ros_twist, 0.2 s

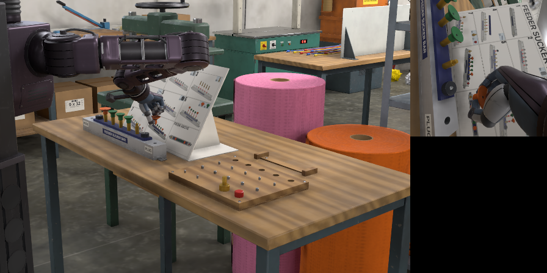R 439 -179 97, 16 -33 -93, 96 28 7, 5, tips 15 25 91, 16 48 92, 5 37 55, -8 35 49, -18 34 45. Base. Camera -1039 -1154 550, 85 46 -27, 48 -88 0

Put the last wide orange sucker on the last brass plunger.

twist: {linear: {x: 0.034, y: 0.208, z: 0.006}, angular: {x: -0.01, y: 0.00, z: 0.07}}
gripper: {position: 0.000}
thumb: {thumb_x: 0.000, thumb_y: 0.000, thumb_z: 0.000}
index: {index_x: 0.000, index_y: 0.000, index_z: 0.000}
middle: {middle_x: 0.000, middle_y: 0.000, middle_z: 0.000}
ring: {ring_x: 0.000, ring_y: 0.000, ring_z: 0.000}
little: {little_x: 0.000, little_y: 0.000, little_z: 0.000}
cmd_vel: {linear: {x: 0.000, y: 0.000}, angular: {z: 0.00}}
